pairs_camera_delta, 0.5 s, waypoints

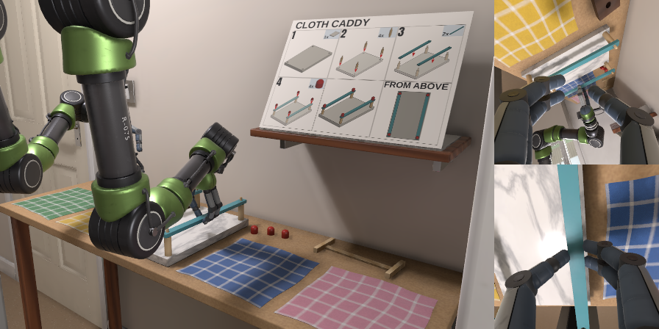R -117 137 1147, 4 92 39, 81 21 -56, 14, tips 0 -16 144, 12 15 146, -12 15 146. L -359 -41 1326, 58 80 -12, 78 -51 35, 29, tips 0 24 145, 12 -23 147, -12 -23 147. Base. Camera 501, 1 -97 -24

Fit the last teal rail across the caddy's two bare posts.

R: position x=+0 y=+6 z=+1 grip=-14 thumb thumb_x=+0 thumb_y=+5 thumb_z=-1 index index_x=+0 index_y=-5 index_z=-1 middle middle_x=+0 middle_y=-4 middle_z=-1 | L: position x=+0 y=+0 z=+0 grip=+1 thumb thumb_x=+0 thumb_y=+0 thumb_z=+0 index index_x=+0 index_y=+0 index_z=+0 middle middle_x=+0 middle_y=+0 middle_z=+0 | base forward=+0 left=+0 turn_left=+0.0
